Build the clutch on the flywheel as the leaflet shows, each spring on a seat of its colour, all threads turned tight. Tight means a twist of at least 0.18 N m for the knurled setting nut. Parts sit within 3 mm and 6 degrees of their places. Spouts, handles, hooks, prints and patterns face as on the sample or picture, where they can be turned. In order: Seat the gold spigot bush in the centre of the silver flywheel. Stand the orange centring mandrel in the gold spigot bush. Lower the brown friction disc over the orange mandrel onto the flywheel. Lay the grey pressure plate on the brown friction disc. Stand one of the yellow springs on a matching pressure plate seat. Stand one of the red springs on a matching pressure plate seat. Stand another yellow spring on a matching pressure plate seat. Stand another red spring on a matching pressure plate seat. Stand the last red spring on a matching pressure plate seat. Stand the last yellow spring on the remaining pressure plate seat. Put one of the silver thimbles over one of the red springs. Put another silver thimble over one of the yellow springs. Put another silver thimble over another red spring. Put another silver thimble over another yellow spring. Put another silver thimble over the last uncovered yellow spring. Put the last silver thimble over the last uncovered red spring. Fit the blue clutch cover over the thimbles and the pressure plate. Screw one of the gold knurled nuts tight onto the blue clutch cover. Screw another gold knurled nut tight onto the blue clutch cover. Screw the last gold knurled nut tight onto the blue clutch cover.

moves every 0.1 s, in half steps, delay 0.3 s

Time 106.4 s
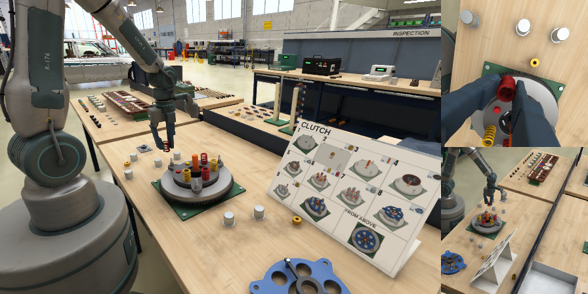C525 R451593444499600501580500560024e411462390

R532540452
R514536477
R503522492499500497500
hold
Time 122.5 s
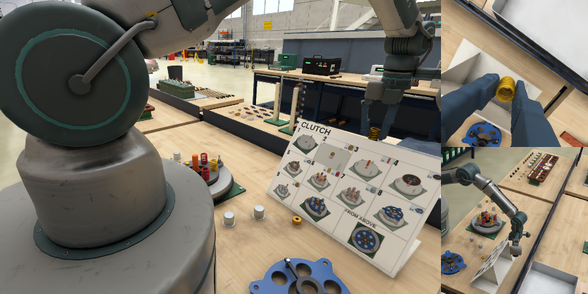C525 R611564402501600501583500444025e536458357

R432446482499460502500
R434452483499460502500
R431458484499462502500
R432462482500462500500
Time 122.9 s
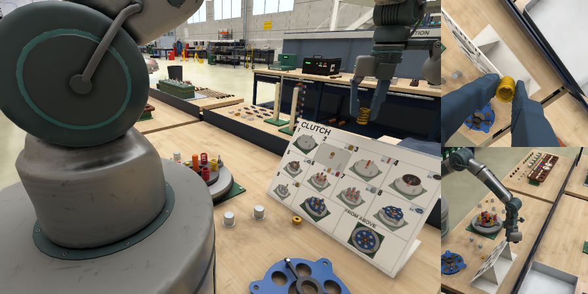C525 R599550399500600501594500465025e525442352

R434466483500460500500
R434470483499460502500
R434474483499462502500
R434474483499462502500
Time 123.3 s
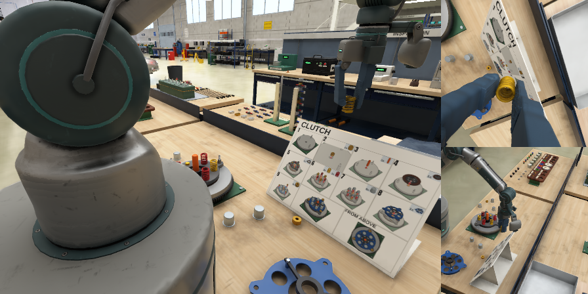C525 R584540396500600501600500497025e514430348

R432476482499462502500
R432480482499460502500
R432484482500460500500
R434484483502462501500
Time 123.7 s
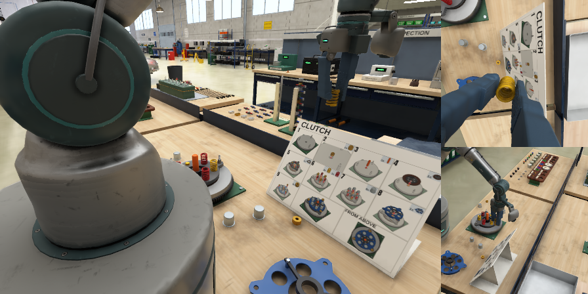C525 R570535393500600501597500525025e504422343

R432486482499462502500
R433490480499462502500
R434494483499462502500
R434496483499462502500
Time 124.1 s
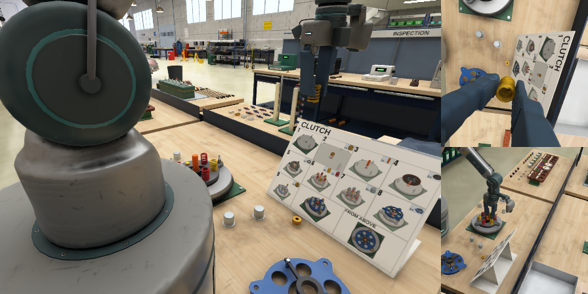C525 R556532389500600501586499552025e494416338

R434500483499462502500
R438504484500464500500
R453510488502474501500
R470512489501482503500
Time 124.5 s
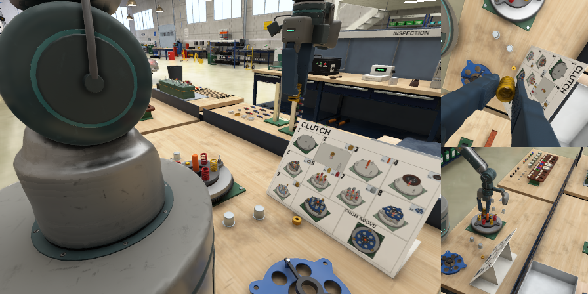C525 R543531386500600500568500573025e485413333

R487510493
hold
hold
hold
